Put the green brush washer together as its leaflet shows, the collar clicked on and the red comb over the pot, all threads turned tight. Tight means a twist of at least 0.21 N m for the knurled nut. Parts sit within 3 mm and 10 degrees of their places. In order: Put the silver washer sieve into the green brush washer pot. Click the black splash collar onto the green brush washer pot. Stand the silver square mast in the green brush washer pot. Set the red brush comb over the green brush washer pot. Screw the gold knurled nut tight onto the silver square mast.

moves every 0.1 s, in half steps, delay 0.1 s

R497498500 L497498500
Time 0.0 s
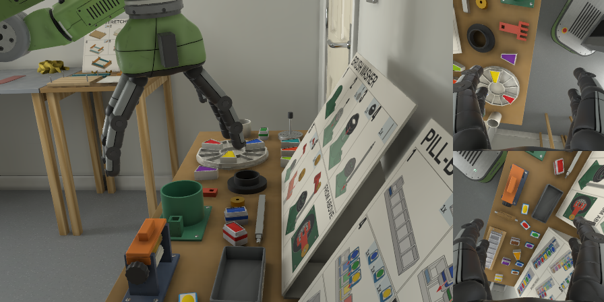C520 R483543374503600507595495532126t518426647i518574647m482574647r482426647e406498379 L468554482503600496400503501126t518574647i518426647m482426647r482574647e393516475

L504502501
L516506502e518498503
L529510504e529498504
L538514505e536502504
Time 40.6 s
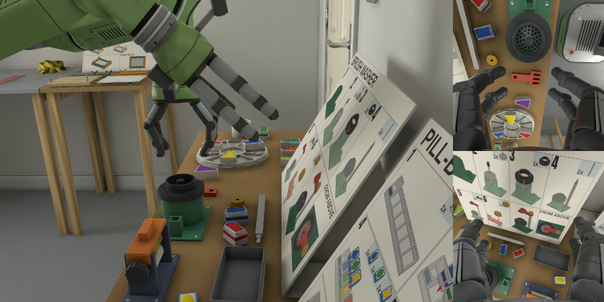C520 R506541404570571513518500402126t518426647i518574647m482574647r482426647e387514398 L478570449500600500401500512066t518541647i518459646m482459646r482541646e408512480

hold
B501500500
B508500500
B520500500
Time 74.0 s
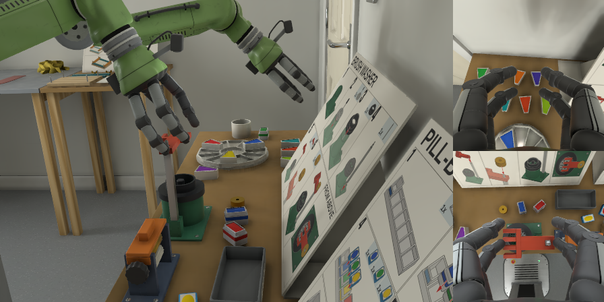C520 R479556427547588493487498401067t518458647i518542647m482547646r482454646e383516395 L542558505571570495493500400034t518525647i518475646m482475646r482525646e421515497

hold
hold
Rt500496500i500504500m500460492r500540492
Rt500490500i500510500m500465495r500534495
Rt500488500i500512500m500469497r500530497
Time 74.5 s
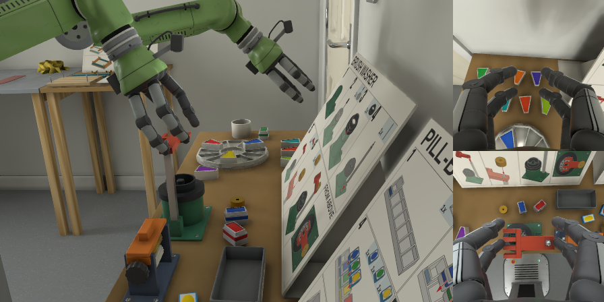C520 R479556427547588492487498401072t518456647i518544647m482547646r482454646e383516395 L542558505571570495493500400034t518525647i518475646m482475646r482525646e421515497

Rm500470497r500529497
Rm500472498r500528498
Rm500473498r500527498
Ri500501500m500475498r500525498
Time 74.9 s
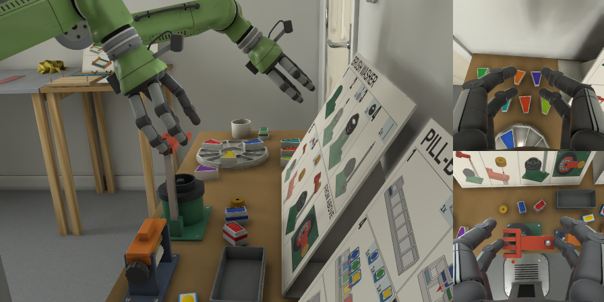C520 R479555427547588492487498401093t518445647i518554647m482547647r482453648e383516395 L542558505571570495493500400034t518525647i518475646m482475646r482525646e421515497

Rm500476499r500524499
Rm500478499r500522499
Rm500479499r500521499
R498502499500500500500m500481499r500520499
Rm500482499r500518499
Rm500484500r500517499
Rm500485500r500515499
Rm500487500r500514499
Rm500488500r500512499
Rm500490500r500511500
Rm500491500r500510500
Rm500492500r500508500
Rm500494500r500507500
Rm500495500r500506500
Rm500496500r500504500
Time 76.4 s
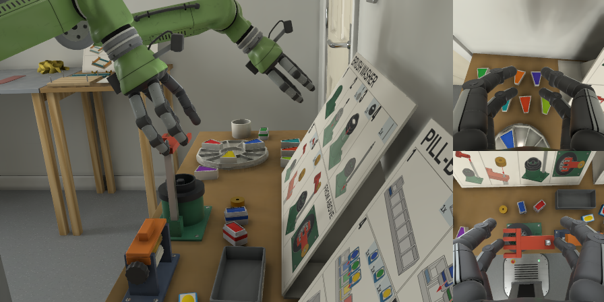C520 R479556427547588492487498401093t518445647i518555647m482548647r482452647e383516395 L542558505571570495493500400034t518525647i518475646m482475646r482525646e421515497

Rm500497500r500503500
Rm500498500r500501500
Rm500499500r500500499
Rm500500499r500499499
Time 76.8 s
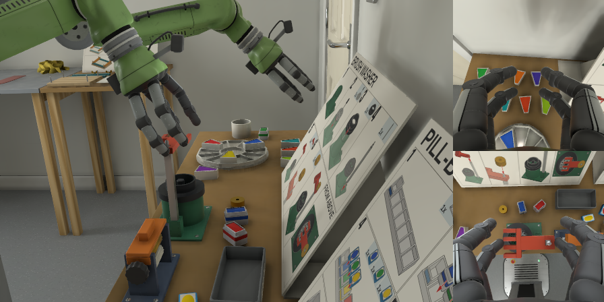C520 R479556427547588492487498401093t518445647i518555647m482549647r482451647e383516395 L542558505571570495493500400034t518525647i518475646m482475646r482525646e421515497

Rm500502499r500499499
Rm500503499r500498500
Rm500504500r500497500
Rm500504500r500496500
Rr500496500
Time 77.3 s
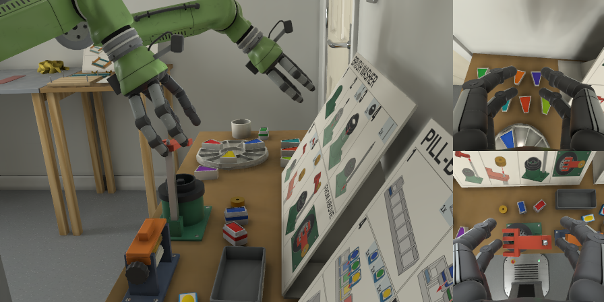C520 R479556427547588492487498401093t518445647i518555647m482554647r482446646e383516395 L542558505571570495493500400034t518525647i518475646m482475646r482525646e421515497

hold
R498494499m500501500
R498480499
R498464499498498499500
R502454501496492502500
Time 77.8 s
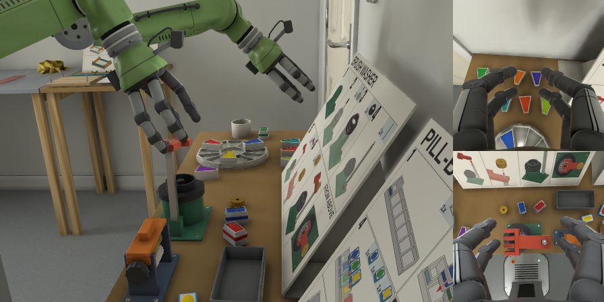C520 R479552427547588492488498401093t518445647i518555647m482555647r482445647e383515395 L542558505571570495493500400034t518525647i518475646m482475646r482525646e421515497

R511454505492484504500
R526458512480460508500
R539464518467436511500
R544476522462420515500
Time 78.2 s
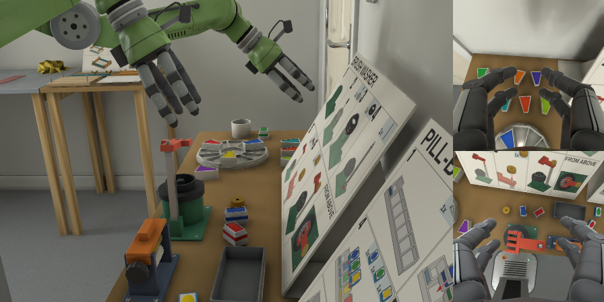C520 R484544429545589493516484403093t518445647i518555647m482555647r482445647e391512399 L542558505571570495493500400034t518525647i518475646m482475646r482525646e421515497

R542488523461414516500
R536500521461410516500
R532506521462410515500
R527510517465408514500
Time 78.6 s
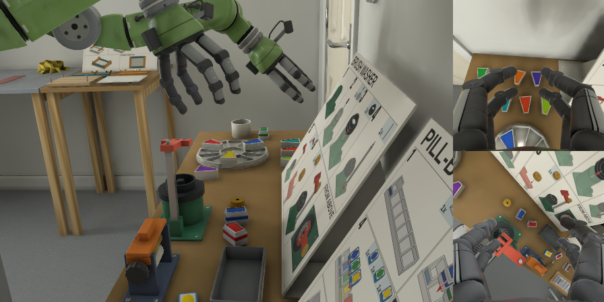C520 R492543434538592493572466439093t518445647i518555647m482555647r482445647e403510405 L542558505571570495493500400034t518525647i518475646m482475646r482525646e421515497

R525512516466408513500e541508518 Le502498501
R524516515469408512500
R522516514471408513500
R522516514472406514500
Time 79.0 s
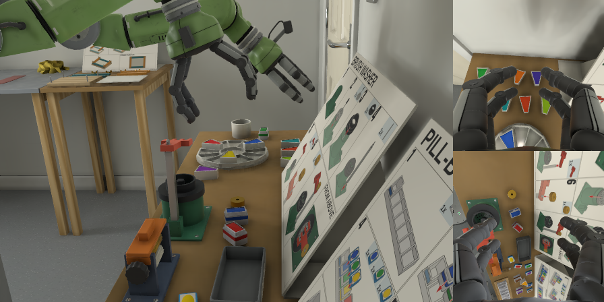C520 R498547437532595495595469505093t518445647i518555647m482555647r482445647e411511409 L542558505571570495493500400034t518525647i518475646m482475646r482525646e421515497

R521518512473406513500
R516520512473406513500
R516520512475406511500
R516520512477404511500
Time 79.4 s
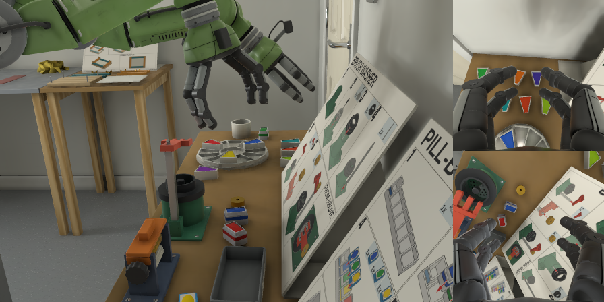C520 R502551440525597495571485569093t518445647i518555647m482555647r482445647e418511412 L542558505571570495493500400034t518525647i518475646m482475646r482525646e421515497

R515522511479404512500
R515524511481404513500
R512524511482404511500
R512524511485402511500
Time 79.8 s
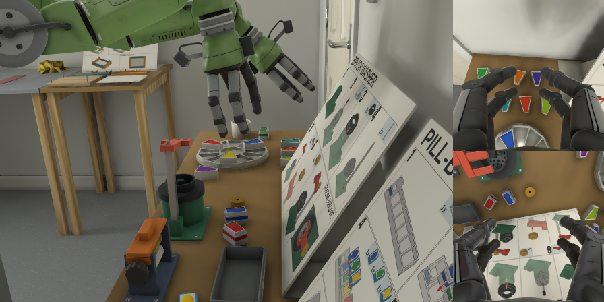C520 R505556443518598496510502599093t518445647i518555647m482555647r482445647e425511414 L542558505571570495493500400034t518525647i518475646m482475646r482525646e421515497

R510526510486402512500
R511528508487404511500
R510530507489404509500
R505532506490402510500
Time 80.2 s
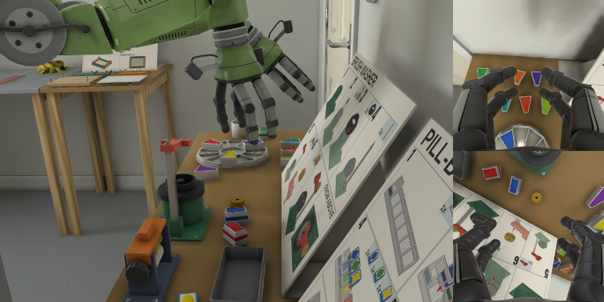C520 R508563445512599498443509582093t518445647i518555647m482555647r482445647e430511416 L542558505571570495493500400034t518525647i518475646m482475646r482525646e421515497

R504534508493400510500
R500538507496402509500
R494542505496402509500
R483544500497406508500
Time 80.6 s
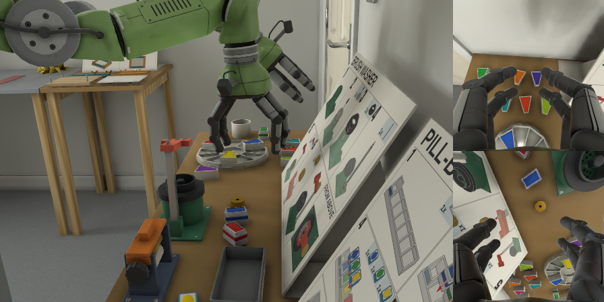C520 R508571447504600499403505523093t518445647i518555647m482555647r482445647e434512417 L542558505571570495493500400034t518525647i518475646m482475646r482525646e421515497

R474542496500412507500
R465534490501432506500
R467522488500454503500
R478510489499476502500
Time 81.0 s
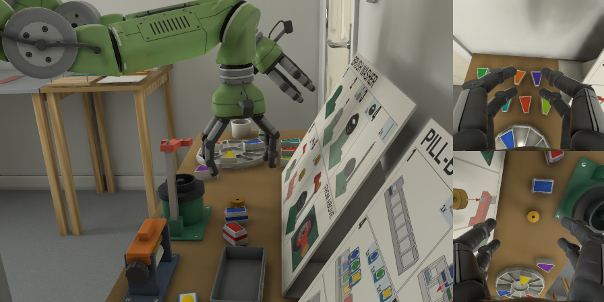C520 R502579445500600500404500474093t518445647i518555647m482555647r482445647e431517415 L542558505571570495493500400034t518525647i518475646m482475646r482525646e421515497

R491502496
hold
hold
R498502499t500503500i500498500m500497500r500503500
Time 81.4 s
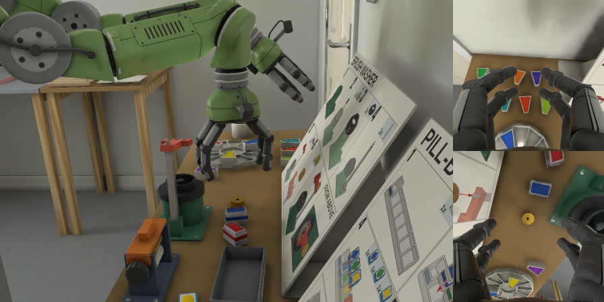C520 R501579445500600499405500470093t518445647i518555647m482555647r482445647e430517415 L542558505571570495493500400034t518525647i518475646m482475646r482525646e421515497

R498506499t500509500i500492500m500491500r500509500
R498508499t500512500i500489500m500488500r500512500
R498508499i500489500m500488500r500512500
R498508499t500505500i500489500m500488500r500512500
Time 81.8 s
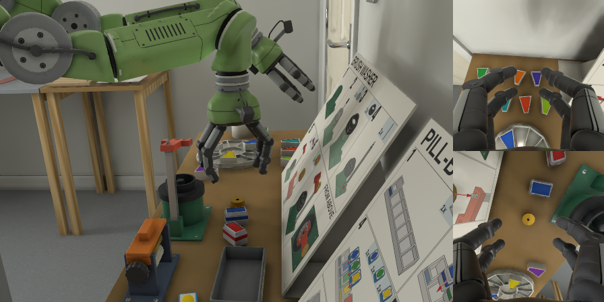C520 R502581445500600499405500470071t518457647i518544647m482543647r482456646e430517415 L542558505571570495493500400034t518525647i518475646m482475646r482525646e421515497

R498508499t500503500i500488500m500488500r500512500
R498508499t500504500i500488500m500488500r500512500
R498508499501500498500t500508500i500488500m500488500r500512500
R497508498t500512500i500488500m500488500r500512500
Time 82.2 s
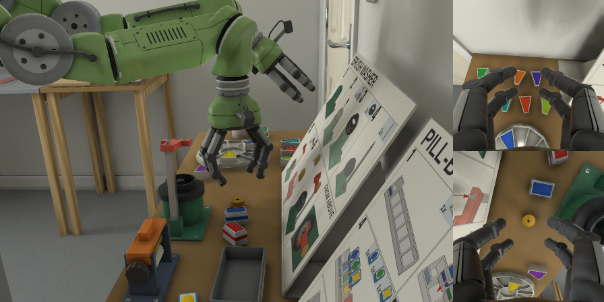C520 R502583445500600500405500470052t518462647i518531647m482529647r482471647e430518415 L542558505571570495493500400034t518525647i518475646m482475646r482525646e421515497

R497510498t500512500i500488500m500489500r500511500
R497510498t500513500i500494500m500495500r500505500
R498508499t500506500
R498506499t500508497i500487496m500488496r500512496
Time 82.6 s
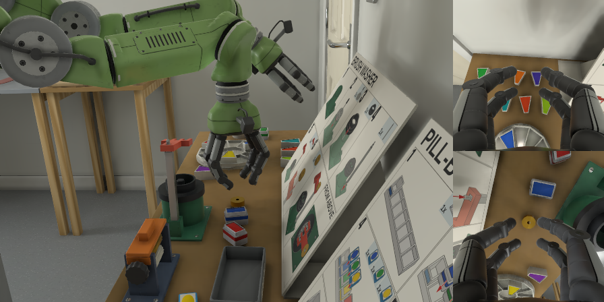C520 R502585445500600500405500470027t518477647i518521647m482520647r482480647e430518415 L542558505571570495493500400034t518525647i518475646m482475646r482525646e421515497

R498508499t500503500i500498500m500498500r500502500
R498508499t500507498i500491497m500492497r500508497
R498508499t500515495i500481492m500482492r500518492
R498508499t500500501i500504501m500504502r500496502
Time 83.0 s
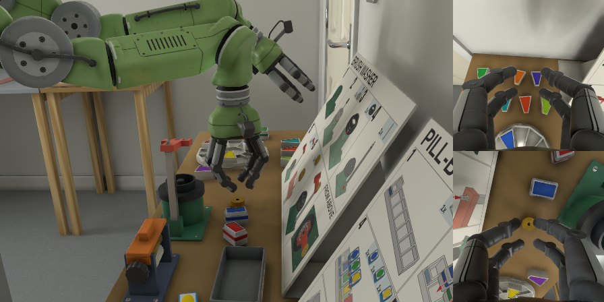C520 R502587445500600500405500470004t518487644i518508643m482508643r482491643e431519415 L542558505571570495493500400034t518525647i518475646m482475646r482525646e421515497

R498508499m500510504r500490504
R498510499t500492503
R497514500
R496524499
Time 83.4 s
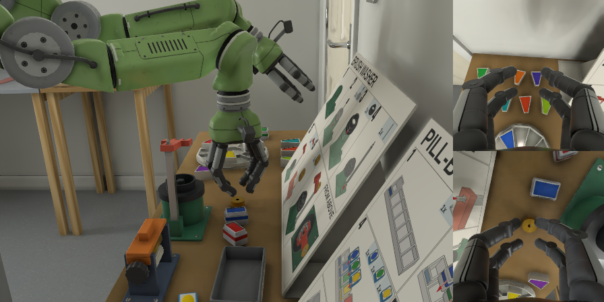C520 R502590446500600500405500470020t518482647i518518646m482518646r482482646e431519416 L542558505571570495493500400034t518525647i518475646m482475646r482525646e421515497

R497530498
R498530496
R498524499
R498514499
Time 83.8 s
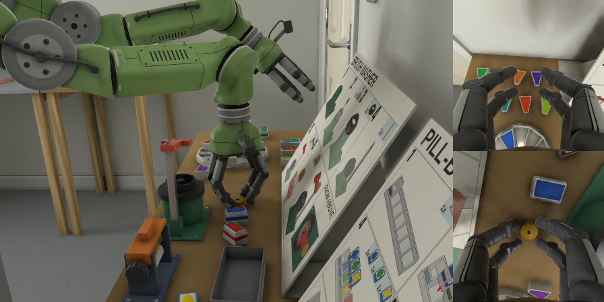C520 R502596445500600500405500470020t518482647i518518646m482518647r482482646e432520416 L542558505571570495493500400034t518525647i518475646m482475646r482525646e421515497

hold
hold
Rt500503500i500498500m500498500r500502500 Lt500503500i500497500m500497500r500503500
Rt500505500i500495500m500495500r500505500 Lt500508500i500492500m500491500r500508500
Rt500505500 Lt500513500i500487500m500486500r500513500
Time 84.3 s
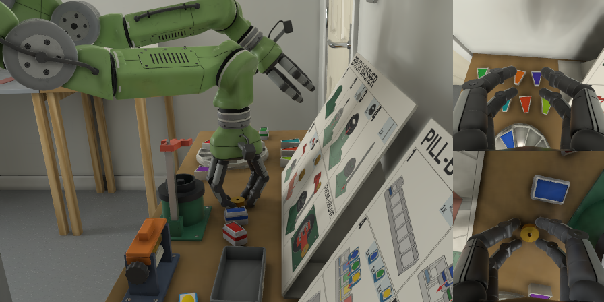C520 R502596446500600500405500470018t518483647i518517646m482517646r482483646e432520416 L542558505571570495493500400037t518527647i518473646m482474646r482527646e421515497

Rt500505500i500495500m500495500r500505500 Li500489500r500511500
Rt500505500i500495500m500495500r500505500
Rt500505500i500495500m500495500r500505500
Rt500505500i500495500m500495500r500505500
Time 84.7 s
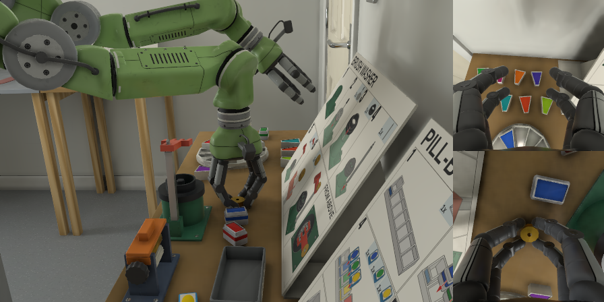C520 R502596445500600500405500470006t518490647i518512647m482512647r482489647e432520416 L542558505571570495493500400060t518538647i518462646m482461646r482538646e421515497

Rt500500499i500499500m500499500r500505500
Rt500499500m500501500r500505500
Rt500505498i500494498m500494498r500505498
R497502498502500501500t500511496i500487494m500486494r500510494
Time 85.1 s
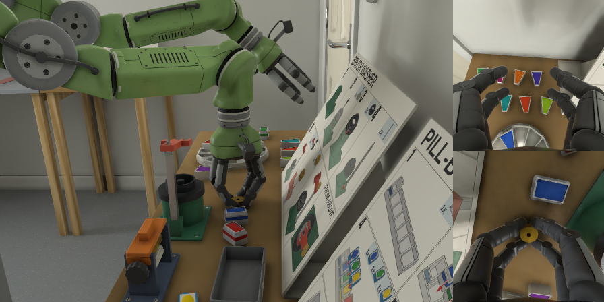C520 R502596446500600500405500470004t518490647i518510647m482511647r482492647e432520416 L542558505571570495493500400061t518538647i518461646m482461646r482539646e421515497

Rt500515493i500480490m500479490r500518490
Ri500482491
hold
L497494498
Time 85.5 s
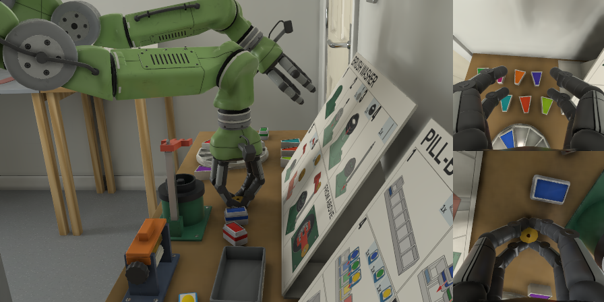C520 R502597445500600500405500470000t519495645i518506645m482506645r482495645e432520416 L542558505571570495493500400061t518538647i518461646m482461646r482539646e421515497

L494476498500504503500
L490454493499510504500
L474434481500522510500
R498494499 L453426466501534516500
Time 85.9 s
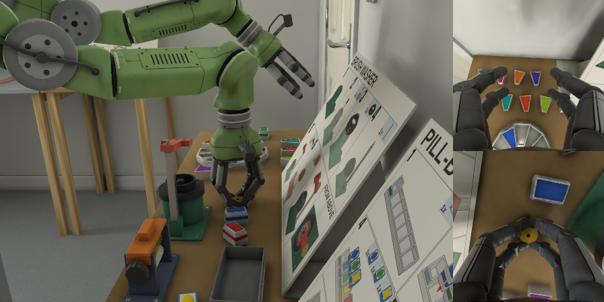C520 R502597445500600500405500470000t519495645i518506645m482506645r482495645e432520416 L541552504569572491488500401061t518539647i518461646m482461646r482539646e421512498

R498480499 L434440452499548519500
R497464498 L421466442494560518500
R497444498501498498500 L419490441491566516500
R497430498500496500500 L422504444487568511500
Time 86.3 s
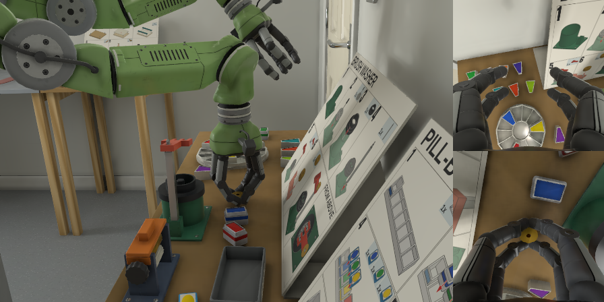C520 R502592445500600500405500470000t519495645i518506645m482506645r482495645e430519415 L527542494553579468454495411061t518539647i518461646m482461646r482539646e419507498

R497412498500490500500 L427514444483568507500
R494400495499482502500 L430518447479568502500
R489392492499476502500 L433524446475566497500
R484392488499472502500e501482498 L433528446471564492500e510500507
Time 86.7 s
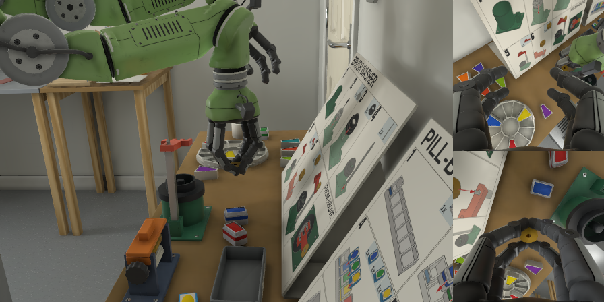C520 R501573445501600500408501461000t519495645i518506645m482506645r482495645e429516415 L511545482529574440419485443061t518539647i518461646m482461646r482539646e419506500

R476396482500470500500 L429532444467560488500e510518507
R468402477499468502500 L428534443462556485500e508530503
R450416466500468503500 L426540439460552481500
R434432457500468503500 L422546434459546478500
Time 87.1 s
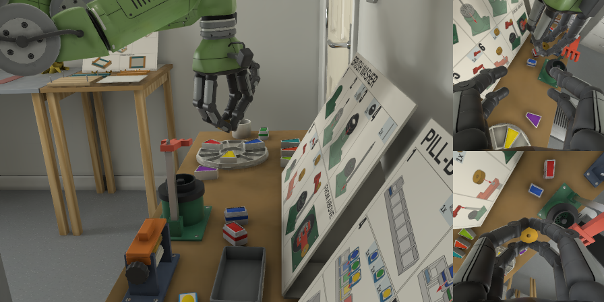C520 R495552441501600501418501442000t519495645i518506645m482506645r482495645e425511412 L497551470505555417402486485061t518539647i518461646m482461646r482539646e419511500

R419464449499470502500 L425548433464536481500
R412488444499474502500 L433542436472526484500
R414510445499478504500 L452532448483516490500
R424520452499484504500 L471520462489508495500
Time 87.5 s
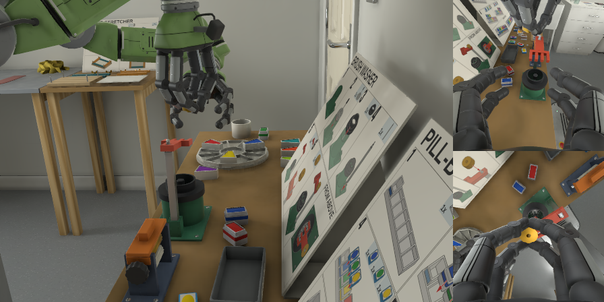C520 R479546431502600501432502427000t519495645i518506645m482506645r482495645e409512405 L482560457489535407401498511061t518539647i518461646m482461646r482539646e416516498

R443520463498490503500 L487510481
R460516476499494502500
R479508488
hold
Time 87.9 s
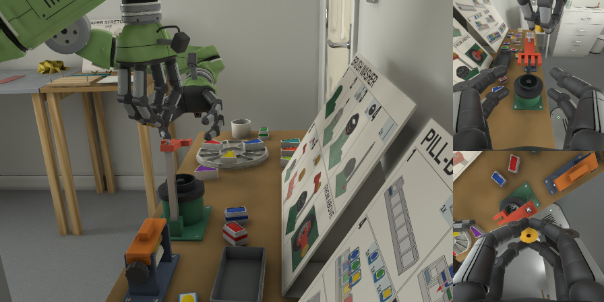C520 R468549425501600501437501423000t519495645i518506645m482506645r482495645e399515401 L479562453488532406401500513061t518539647i518461646m482461646r482539646e415517498

hold
R496500499499500502500
hold
hold
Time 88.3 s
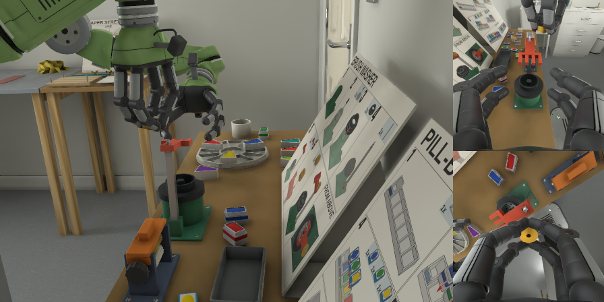C520 R468550424500600500437500423000t519495645i518506645m482506645r482495645e400515401 L479562453488532406401500513061t518539647i518461646m482461646r482539646e415517498

hold
hold
L495504484
L491512469501498498500
R498498499 L489516457
